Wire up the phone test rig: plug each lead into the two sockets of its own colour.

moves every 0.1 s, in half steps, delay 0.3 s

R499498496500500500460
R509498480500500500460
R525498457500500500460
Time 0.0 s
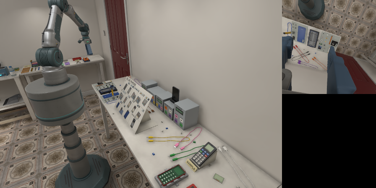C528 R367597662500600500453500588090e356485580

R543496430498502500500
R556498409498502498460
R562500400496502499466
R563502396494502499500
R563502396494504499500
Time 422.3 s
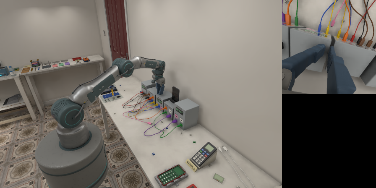C528 R536664555500600500456500590013e471577488

R463450415510536500500
R462464419510538498500
R464472421510538498500
R465472423510540498500
R467472424510540498500
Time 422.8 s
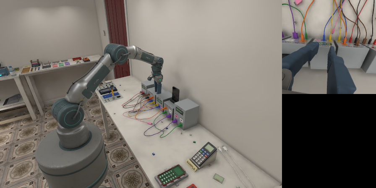C528 R529651541501600507477493597031e465553477

R467472424510538496500
R467474424510538496500
R467472424510538496500
R466472421507538495500
R466472419507536495500
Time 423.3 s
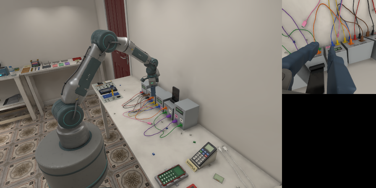C528 R521645522508599515511484598031e454532461

R464476419505532495500
R469480424503528495500
R473486436502520498500
R479490451502512498500
R487494470
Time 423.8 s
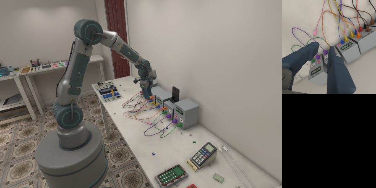C528 R512639502518597518539476589031e441519446

hold
hold
hold
hold
hold
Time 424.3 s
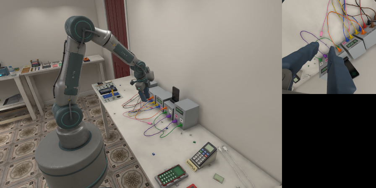C528 R509637494521596518545474585031e435515439

R498498500
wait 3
R498500498
R498510498e502516502
R498528498e502532502
R498544498e505546503
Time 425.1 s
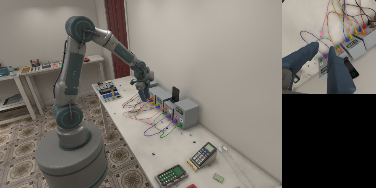C528 R509637494521596518545475586031e435515440

R500552498e509550507
R500552498e509548507
R498544498e505546503
R498540498e502544502
R498538498e502544502
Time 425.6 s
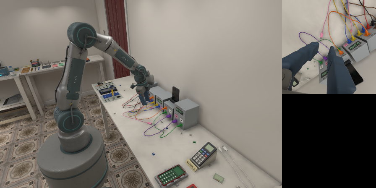C528 R509646494521596518545475586031e435523440

R498538498e502544502
R498540498e502544502
R498540498e502544502
R500536498e502544502
R500526498e497542496
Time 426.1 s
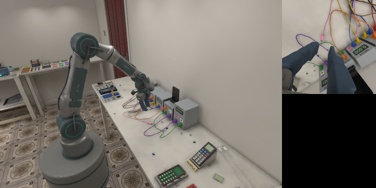C528 R509657494521596518545475586031e436534440

R498512498e498526498
Re500510500
hold
hold
hold
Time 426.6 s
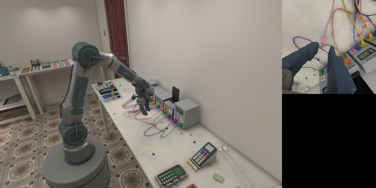C528 R508665494520596517545475586031e435543440

hold
R500526498
R502552498500502500500
R502572498
R502570498500502500500
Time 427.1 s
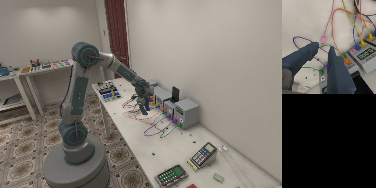C528 R508665494520596518545475586031e435543440

R499560496
R500546498
R500524498
R500508498
hold
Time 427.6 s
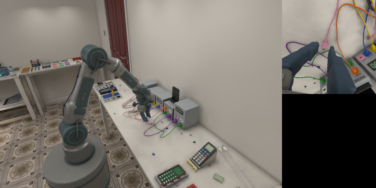C528 R509681494520596517546475585031e443548446

hold
hold
R505516503500502500488
R509532505
R509538505
R505528503
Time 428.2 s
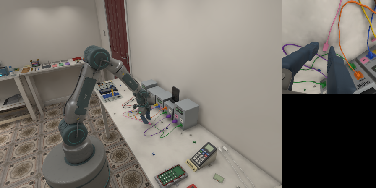C528 R509684494521596517546475585031e445549447

R502518502
R502516500
R502512500
R500510498
hold
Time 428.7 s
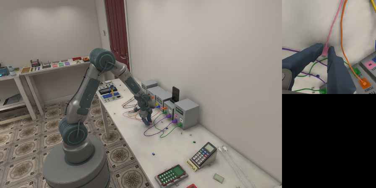C528 R511692495520596517547475585019e451553451

hold
R500510498500500500492
hold
hold
hold
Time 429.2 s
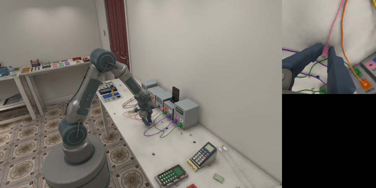C528 R511692495520596517547475584019e452554451

R502512500500500498503
hold
R502514502
R500506500
R500496500
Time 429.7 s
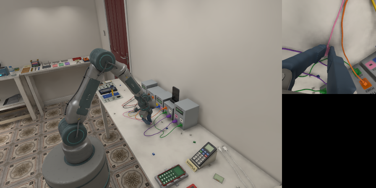C528 R511692495520597517547475585010e451554451

R500480498
R499466496
R497468496
hold
hold
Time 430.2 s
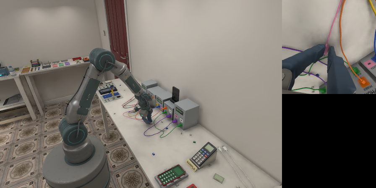C528 R512690495520596517547475585013e450553451

hold
hold
R491486495500500500518
R485478492
R485480494
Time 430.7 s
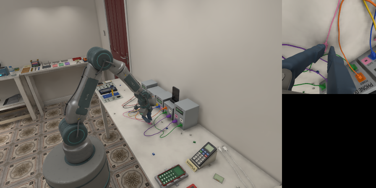C528 R512687495521596517547475585013e448551449

R493490497
hold
hold
R498498498
hold
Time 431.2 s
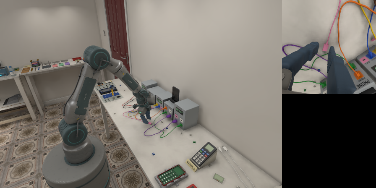C528 R510684494521596517547475585031e445549447

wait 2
R504516501500504500488
R509532505500508500500
R511538504500508500500
R507528503
R504518501
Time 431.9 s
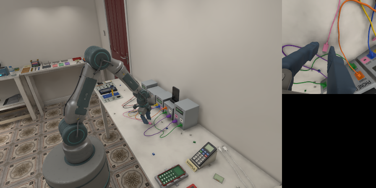C528 R510685494521596517548475584031e446550448

R502516500
R502512500
R500508498
R500510498
hold
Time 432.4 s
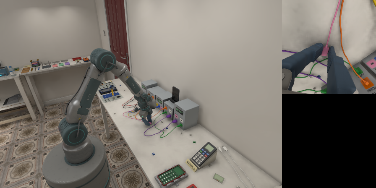C528 R512692495521596516551475582019e451554452

hold
R500510498500500500492
hold
R500510498500500498492
R500510498500500498497
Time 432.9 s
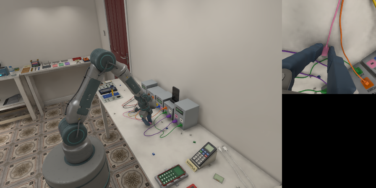C528 R512692495521596517551475582019e452554452

hold
R500510498498500500497
R500504498
R500496498
R500480498500500498500
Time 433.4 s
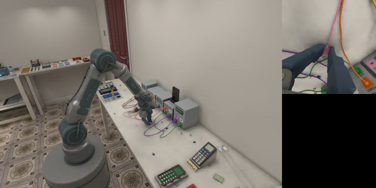C528 R512692495521596517551474582015e452554452

R500464498
R498462498
R498478498
hold
hold
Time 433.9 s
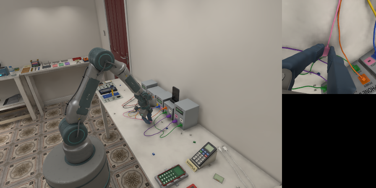C528 R512688495521596516551475582015e450552450

R481476507504500499490
R462452517506500501500
R443428524510500500500
R434418529510500500500
R429408534512500500500
R425402537511502502500
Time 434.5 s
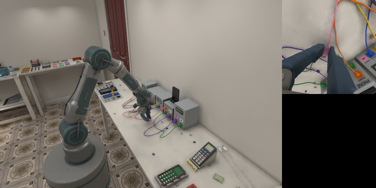C528 R510684496521596518551473582015e444549448

R424400539511506502500
R424400539509508503500
R428400541506510501500
R432396540504510501500
R442392542504512501500
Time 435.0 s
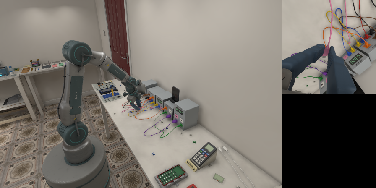C528 R491660506522594526552466578014e424540437

R454386542506512501500
R476380541506514499500
R492376538506514497500
R510376535506514497500
R520376535507514495500
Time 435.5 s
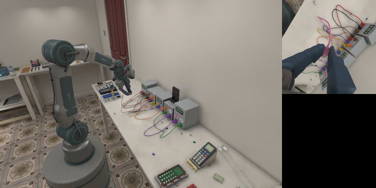C528 R476634516525593528560462571014e410536426

R538380532507514495500
R552384530505514493500
R567392525505512493500
R579398521507512493500
R590404515507514493500
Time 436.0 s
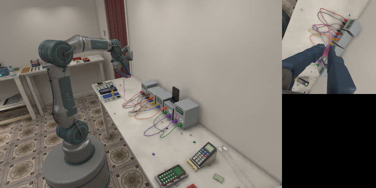C528 R479604526531590530567457561014e409536426

R594408514505514491500
R593418512505512491500
R588426507505510493500
R578438503503510493500
R563444501503508495500
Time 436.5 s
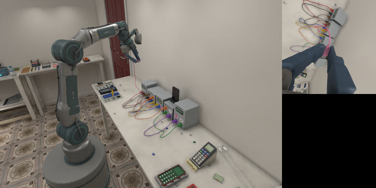C528 R498579531539587529571451551014e418539437

R537432502
R511416494
R479428469498502500500
R456454445496504503500
R441470427497504505500
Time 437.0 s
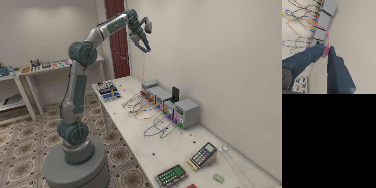C528 R515564533544585528572448545014e430544448

R439476425497504505500
R443486427497506507500
R443492429497506507500
R443498429497504507500
R441504427495504507500
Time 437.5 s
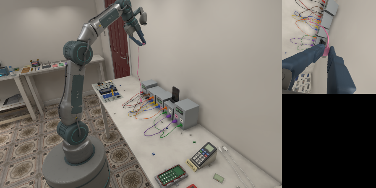C528 R506550521543586526574450544014e424541441

R441514427495504507500
R441522429495506507500
R441528429
R444530430497504507500
R453526441497504505500
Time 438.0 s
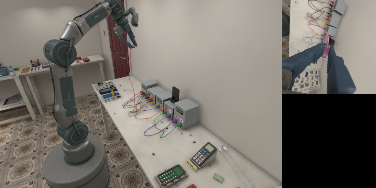C528 R492551504540589522579455542014e411536425

R464520457497504505500
R480512477
hold
hold
hold
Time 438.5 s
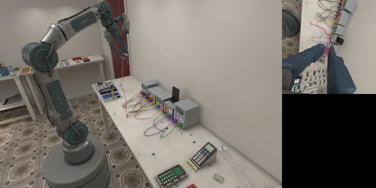C528 R479558489537591518582458540014e399536411

hold
hold
hold
hold
hold
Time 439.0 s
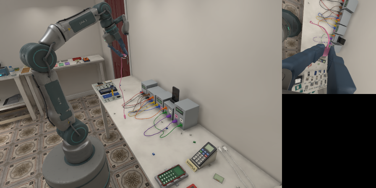C528 R478559488537591518582459540014e398536410

hold
hold
hold
hold
hold
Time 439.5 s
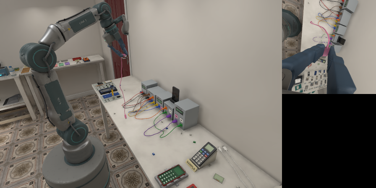C528 R478559488537591518582459540014e398536410

hold
hold
hold
hold
hold
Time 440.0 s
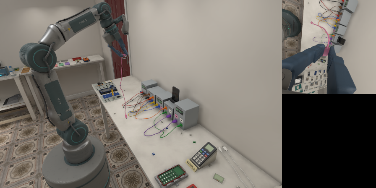C528 R478559488537591518582459540014e398536410

hold
hold
hold
hold
hold
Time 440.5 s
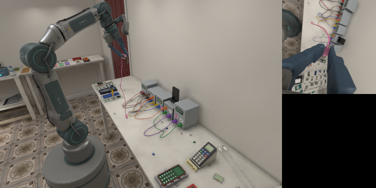C528 R478559488537591518582459540014e398536410

hold
hold
R509520484
R523544466
R539562441500500502500
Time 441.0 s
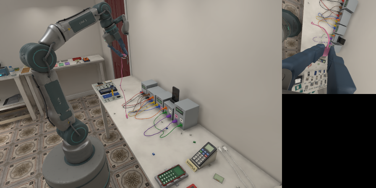C528 R478559488537591518582459540014e398536410

R546564423
R549566408
R550568400498498500500
R544578403496494503500
R538590412496490503500
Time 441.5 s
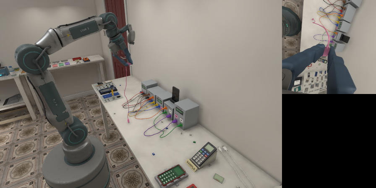C528 R487572476535592518583460540014e393537408

R530602424496484501500
R525606435496478501500
R520604450496470503500
R518598464496464503500
R514590477496462503500
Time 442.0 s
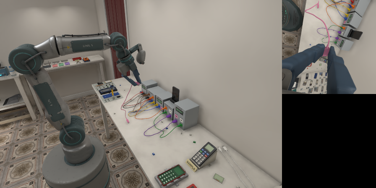C528 R497594454532593520579462548014e386538411

R514582485496460501500
R515574495496460501500
R521566503496460501500
R522560510496460499500
R523556514498460498500
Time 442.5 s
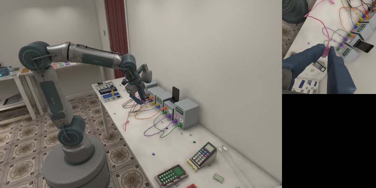C528 R501618447522594527561465572014e394536416

R523552518498460498500
R526552520498460498500
R526552522498460498500
R526554524497462496500
R531554529497462496500
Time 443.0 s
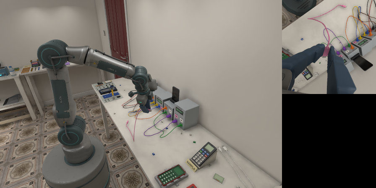C528 R508633450512595530532468589014e411536419

R537558536499460496500
R547560547499460496500
R552564556501462494500
R557566563501462492500
R562568567503462491500
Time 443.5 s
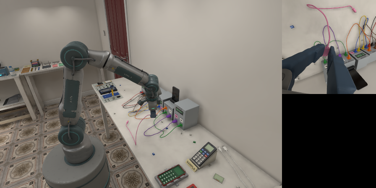C528 R516648458503595531499469595014e431539422

R568566567503464493500
R574564566503470495500
R573554557502480498500
R565544548502488498500
R553530538502492498500
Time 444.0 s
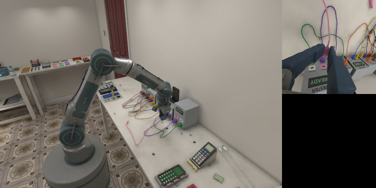C528 R533665474497595532467469589014e455550431

R541522527502494498500
R523510514
R507502505
hold
hold
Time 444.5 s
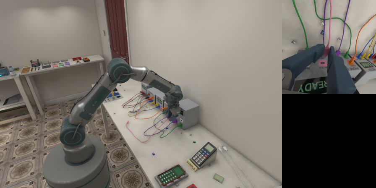C528 R547675484494595532457469585014e472564439

hold
R509498507
R518496513
R519496515
R514496510
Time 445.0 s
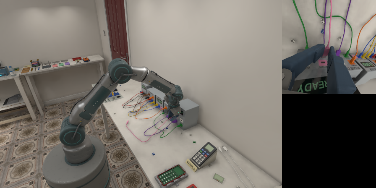C528 R548676484495595532457469585014e473565439

R509498507
R509496507
R509496507
R511496506500500498500
R518494509501502496500
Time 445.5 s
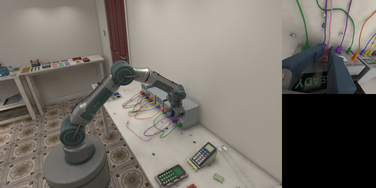C528 R552676487494595532457469585014e475568441

R522492510
R529490513503502493500
R535490514504502489500
R535492516
R529494513
